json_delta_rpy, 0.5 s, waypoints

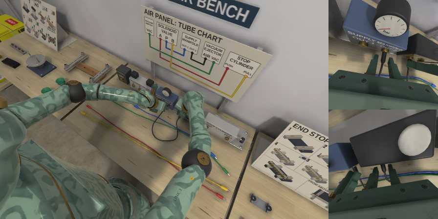R 624 -94 66, 10 22 -97, 0 -98 -22, 28. L 616 14 60, 54 -24 -80, 0 -96 29, 28. Base. Camera 193 -231 811, 46 27 -85, 56 -83 4

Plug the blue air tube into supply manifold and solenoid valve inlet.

{"right": {"position": {"x": -8.8, "y": -33.7, "z": 44.7}, "rotation": {"roll": -2.4, "pitch": -5.5, "yaw": -20.2}}, "left": {"position": {"x": -17.9, "y": 19.2, "z": 25.7}, "rotation": {"roll": 3.3, "pitch": -0.5, "yaw": 17.4}}}
